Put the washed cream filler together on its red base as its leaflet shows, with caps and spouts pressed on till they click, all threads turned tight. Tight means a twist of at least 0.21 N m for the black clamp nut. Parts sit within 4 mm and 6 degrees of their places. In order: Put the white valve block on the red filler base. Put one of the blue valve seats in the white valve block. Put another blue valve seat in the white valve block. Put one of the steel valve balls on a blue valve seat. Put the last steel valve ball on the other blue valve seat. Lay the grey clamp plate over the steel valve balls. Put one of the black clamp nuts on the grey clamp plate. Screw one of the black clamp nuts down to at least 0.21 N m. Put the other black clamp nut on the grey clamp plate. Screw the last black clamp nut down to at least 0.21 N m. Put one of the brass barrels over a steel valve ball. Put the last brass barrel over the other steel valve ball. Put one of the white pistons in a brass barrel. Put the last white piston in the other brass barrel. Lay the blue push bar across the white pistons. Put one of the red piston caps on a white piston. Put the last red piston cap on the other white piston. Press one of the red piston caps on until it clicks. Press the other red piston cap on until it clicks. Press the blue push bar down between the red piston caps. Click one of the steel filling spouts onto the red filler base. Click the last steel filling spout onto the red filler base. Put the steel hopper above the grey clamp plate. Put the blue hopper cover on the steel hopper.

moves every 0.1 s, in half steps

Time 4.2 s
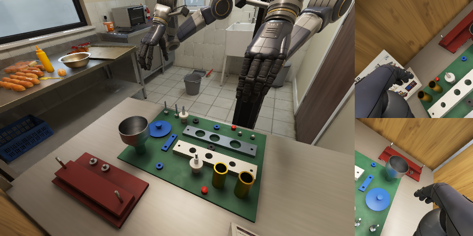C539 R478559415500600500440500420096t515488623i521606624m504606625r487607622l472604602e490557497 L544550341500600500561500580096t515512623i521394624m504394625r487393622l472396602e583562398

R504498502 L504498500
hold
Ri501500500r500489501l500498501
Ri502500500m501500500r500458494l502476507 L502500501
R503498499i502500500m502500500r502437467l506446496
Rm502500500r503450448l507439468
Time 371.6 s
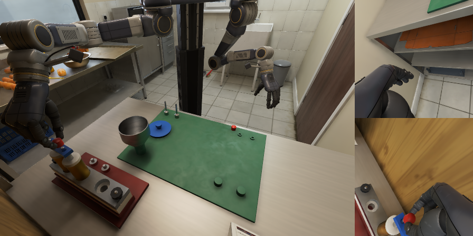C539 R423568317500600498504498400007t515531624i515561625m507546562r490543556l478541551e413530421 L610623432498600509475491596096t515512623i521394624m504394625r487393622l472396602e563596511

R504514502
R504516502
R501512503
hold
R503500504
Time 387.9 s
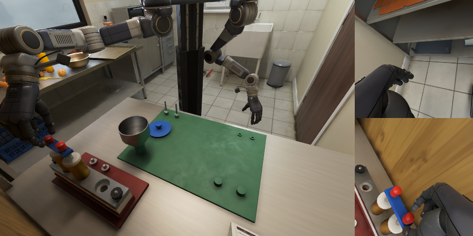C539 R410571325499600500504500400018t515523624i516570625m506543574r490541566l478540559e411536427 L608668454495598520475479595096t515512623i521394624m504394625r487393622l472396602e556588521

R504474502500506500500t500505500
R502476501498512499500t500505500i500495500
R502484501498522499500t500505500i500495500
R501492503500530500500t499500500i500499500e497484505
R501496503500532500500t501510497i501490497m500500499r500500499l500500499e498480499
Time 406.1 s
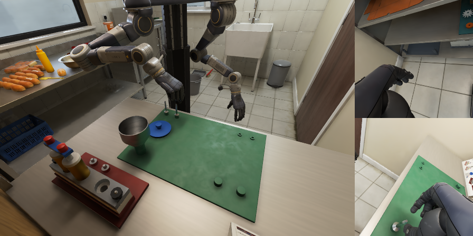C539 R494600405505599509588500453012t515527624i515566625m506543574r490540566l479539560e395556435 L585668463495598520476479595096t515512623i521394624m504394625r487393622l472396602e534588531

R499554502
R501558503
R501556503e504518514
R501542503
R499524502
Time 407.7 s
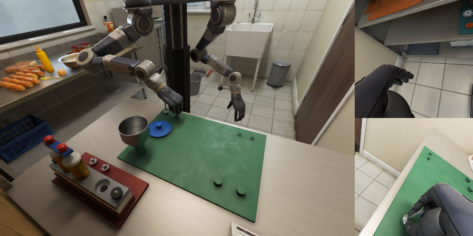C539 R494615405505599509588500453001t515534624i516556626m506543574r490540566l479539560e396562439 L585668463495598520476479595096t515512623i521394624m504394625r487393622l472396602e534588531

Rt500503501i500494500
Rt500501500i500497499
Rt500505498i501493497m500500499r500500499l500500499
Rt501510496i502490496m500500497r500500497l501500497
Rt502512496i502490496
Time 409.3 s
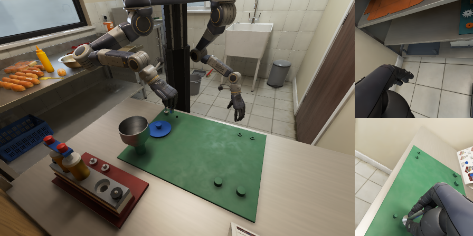C539 R487605402506599509582500443000t514536624i516553625m507544563r490541557l478541552e391558445 L585668463495598520476479595096t515512623i521394624m504394625r487393622l472396602e534588531

R425484475500538500500t503510497i502490496r499501499l500501499
R425492475500538500500
R425496475500538500500
R426496476502538501500e490488556
R428496473502538501500
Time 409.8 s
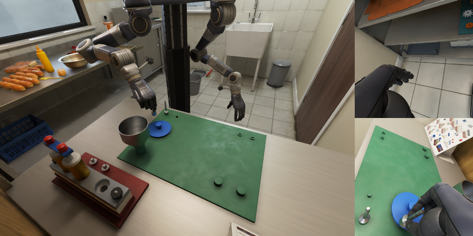C539 R466603395509599506556500417000t515536624i517554625m507545563r490542556l478542551e387555464 L585668463495598520476479595096t515512623i521394624m504394625r487393622l472396602e534588531

R433498468500536500500
R438498464500536500500
R441496462500538500500
R448496456500538500500
R452496454502538501500
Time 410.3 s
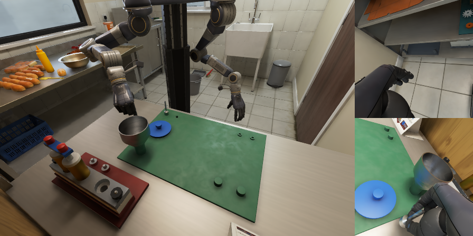C539 R451602386512599504527500404000t515536624i517554625m507545563r490542556l478542551e388557469 L585668463495598520476479595096t515512623i521394624m504394625r487393622l472396602e534588531

R457496450502538501500e501506469
R461496445500538500500
R466496441499536502500
R472496437501536503500
R477496433502538501500
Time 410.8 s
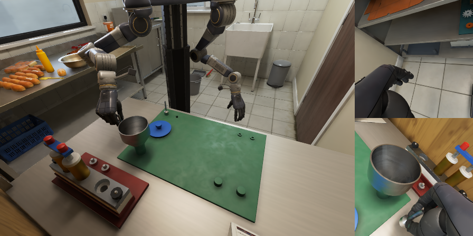C539 R439602369512599501488502401000t515536624i517554625m507545563r490542556l478542551e389560458 L585668463495598520476479595096t515512623i521394624m504394625r487393622l472396602e534588531

R482496429500538500500
R484496428499538502500e517494425
R485494426499538502500
R486494424499538502500
R486496424500538500500
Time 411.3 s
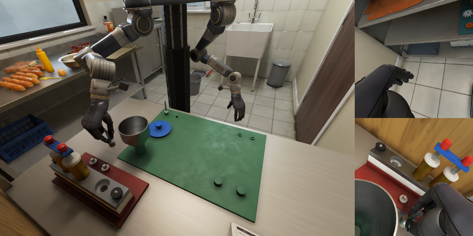C539 R434601348512599497454503411000t515536624i517554625m507545563r490542556l478542551e395559437 L585668463495598520476479595096t515512623i521394624m504394625r487393622l472396602e534588531

R485498426502536501500e535486426
R487502432502534501500e536484433
R491510454499524502500e529492454
R496516478499514502500
R498510495
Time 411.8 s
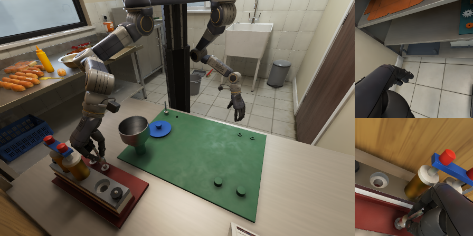C539 R431604332510599496432504426000t515536624i517554625m507545563r490542556l478542551e403557423 L585668463495598520476479595096t515512623i521394624m504394625r487393622l472396602e534588531

hold
hold
hold
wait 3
R504498502
hold
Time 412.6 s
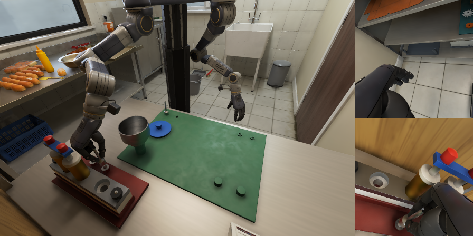C539 R431604332510599495432503427000t515536624i517554625m507545563r490542556l478542551e403557422 L585668463495598520476479595096t515512623i521394624m504394625r487393622l472396602e534588531

hold
R501496503
hold
R500500504497500501500
R500506504t503510497i501490497r500501499
R502510505497500501500
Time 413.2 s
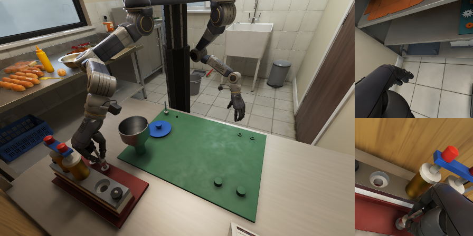C539 R431605332510599494432502427000t516536624i516554626m507545563r490543556l478542551e403558423 L585668463495598520476479595096t515512623i521394624m504394625r487393622l472396602e534588531

R501510503497500501500
R501510503497500501500
R501508503
R503504504
hold
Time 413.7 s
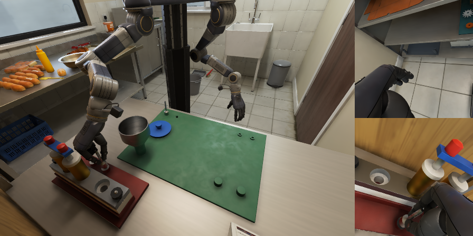C539 R431608332509599493432501427000t516536624i516554626m507545563r490543556l478542551e403560424 L585668463495598520476479595096t515512623i521394624m504394625r487393622l472396602e534588531

hold
hold
R501506503t502519493i504480491m500500501r500500501l501500501
R501512503t504532484i507468481
R501516503t505537480i509463476
R501516503t505537479i508463476
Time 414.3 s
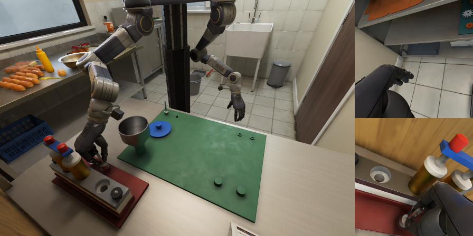C539 R430610332509599493432501427000t516537623i517552625m507545564r490543557l478542551e404561425 L585668463495598520476479595096t515512623i521394624m504394625r487393622l472396602e534588531

R503516504t504531485i507469482m500501499r500501499l500500499
R504522502t504530486i506470483
R506528501t505527486i507470482
R506532501t505521490i505475486l500500501e503506499
R509532500t505514494i504481490m500499501r500499501
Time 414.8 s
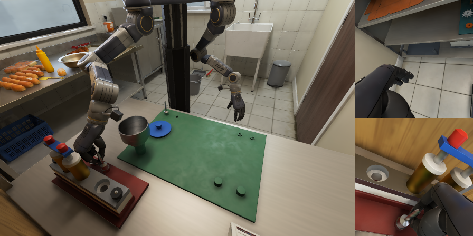C539 R429611332509599491432499427000t511545621i517548624m507546563r490543556l478542551e404562425 L585668464495598520476479595096t515512623i521394624m504394625r487393622l472396602e534588531

Rt506508497i503487493m500499502r500499502l501499502
Rt506503500i501492497m500499503r500499503l501499502
Rt506497502i501497499m500499504r500499503l501499503
Rm500499504r500499503l500499503
R512530502i501495498m500500503r500499503l500499503
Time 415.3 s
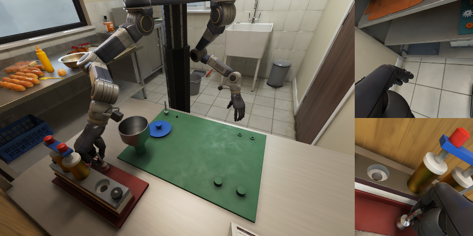C539 R429611332508599491432499427000t509545620i517551625m507544568r490542560l479540554e404562425 L585668464495598520476479595096t515512623i521394624m504394625r487393622l472396602e534588531

R512534502m500500502
Rm500500502
Rr500500501
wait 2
R513526500
R513518500
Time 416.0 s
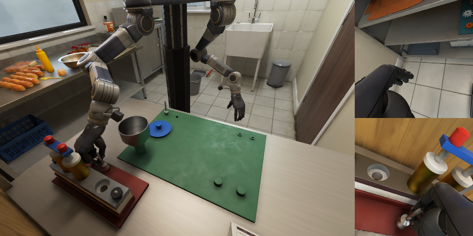C539 R429611333508599491432499427000t509546620i517552625m507544570r490541562l478540556e404562425 L585668464495598520476480595096t515512623i521394624m504394625r487393622l472396602e534588531

R513506500
R512496502
R512488502l501500501
R512482502
R511484501t505501501i501493498
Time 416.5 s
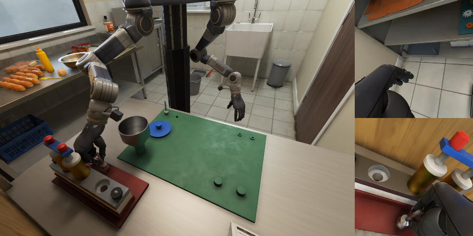C539 R430610333509599493432501427000t511541622i517552625m507544570r490541563l479540557e404561424 L585668463495598520476479595096t515512623i521394624m504394625r487393622l472396602e534588531

Rt505503499i502492497
Rt505505499i502490497l500500499
Rt505506498i502488496m500500499r500500499
hold
R509496500t504502499i500493497m500500501r500499500l500500501
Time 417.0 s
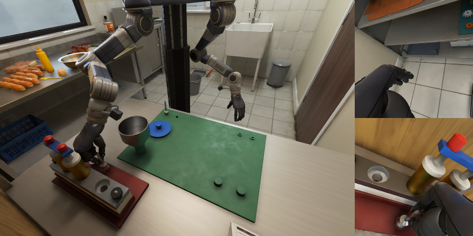C539 R430609333509599493432501427000t511542622i518551626m507544570r490541562l479540556e404561424 L585668463495598520476479595096t515512623i521394624m504394625r487393622l472396602e534588531

R509498500t504494501i499504499m500500503r500500502l500500502
R511498501t504489502i498512500m500500504r500500502l500499503
Rt504488502i498513500r500500502l500500502
Rt504490502r500500502
Rt501496501i500503500
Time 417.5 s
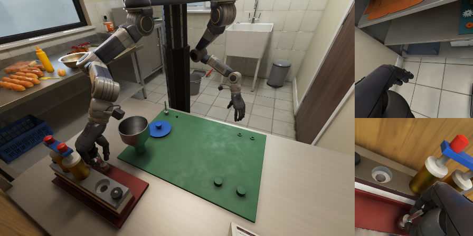C539 R431610332509599493432501426007t515531624i515562625m507544574r490541564l478539559e404561424 L585668463495598520476479595096t515512623i521394624m504394625r487393622l472396602e534588531

Rt500499500r500499501
Rt499501500
R498498504
R498498504
hold
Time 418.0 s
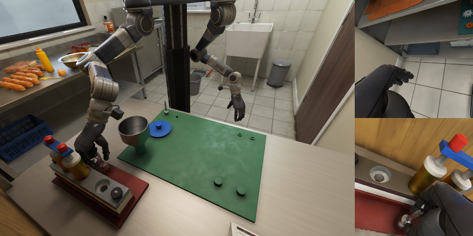C539 R430610333509599493432501427009t515529625i516564625m507544574r490540566l478539559e404561425 L585668463495598520476479595096t515512623i521394624m504394625r487393622l472396602e534588531

hold
R501486503
R501470503e494482494
R501446503e490470493
R501428503e489464492
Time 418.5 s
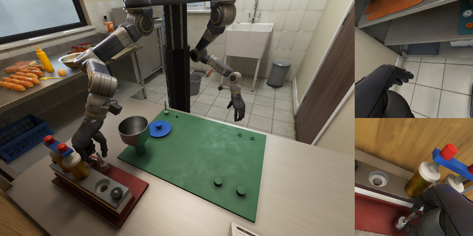C539 R430604333509599493432501427009t515529625i516564625m507544574r490540566l478539559e402558424 L585668463495598520476479595096t515512623i521394624m504394625r487393622l472396602e534588531

R502416508500496500500
R506418519500490500500
R511432535500478500500
R515452551500468500500
R516468559500464500500e467494548
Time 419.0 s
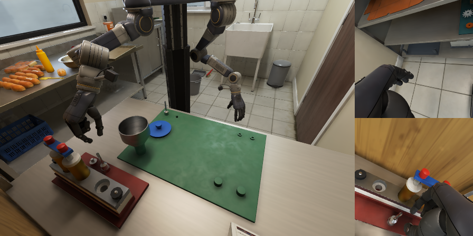C539 R432585340510599494444501417009t515529625i516564625m507544574r490540566l478539559e397551428 L585668463495598520476479595096t515512623i521394624m504394625r487393622l472396602e534588531

R516482559500464500500e470498552
R516490559500464500500
R519494558500462500500t500498500i499503500
R519496558501462498500
R519498558501464498500
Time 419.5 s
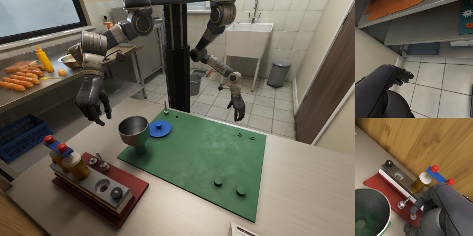C539 R436582354511599497473500404011t515528625i515565625m507544574r490540566l478539559e390553442 L585668463495598520476479595096t515512623i521394624m504394625r487393622l472396602e534588531

R519500558500464500500e486508551
R520500556500464500500e488504548
R523500555500464500500
R525500554500464500500
R526500553500464500500
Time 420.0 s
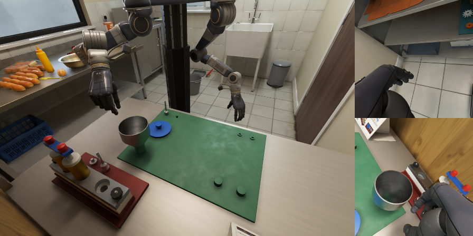C539 R442582370511599501510500401013t515527625i515566625m507544574r490540566l478539559e388556455 L585668463495598520476479595096t515512623i521394624m504394625r487393622l472396602e534588531

R529500552500462500500
R530500550500462500500
R533500549500464500500e499502522
R534500546500464500500e499500515
R537500545500464500500e500502509
